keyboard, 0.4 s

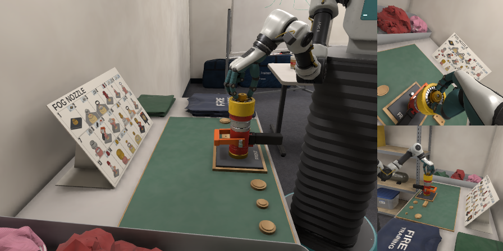R 162 244 763, 1 100 0, -99 1 -13, 31, tips 14 23 124, 24 69 125, 6 69 126, -10 41 63, -22 40 56. Base. Camera 490, -1 42 91, 100 2 0

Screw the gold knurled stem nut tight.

> q43 x7 thumb 0 4 0 index 0 -4 0 middle 0 -5 -1 ring 0 -1 2 little 0 0 2
